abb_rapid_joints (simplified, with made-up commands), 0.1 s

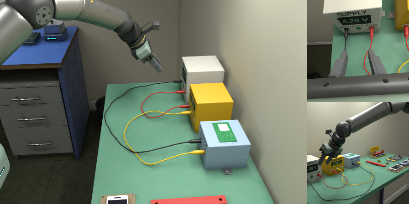R joints -39 53 20 66 -52 41 -102, 594 537 151, 55 19 -81, 10 -98 -16, 40. Torso joints 525. Base. Camera 517 -471 624, 5 84 -53, 100 -7 -1
MoveAbsJ [-38.5,52.5,19.6,66.3,-52.1,40.6,-102.2], v10, fine, tool0;
g_MoveTo 40.5;
Set_torso [525.5];
Set_base [0.0,0.0,0.0];

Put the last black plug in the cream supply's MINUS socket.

Stop;
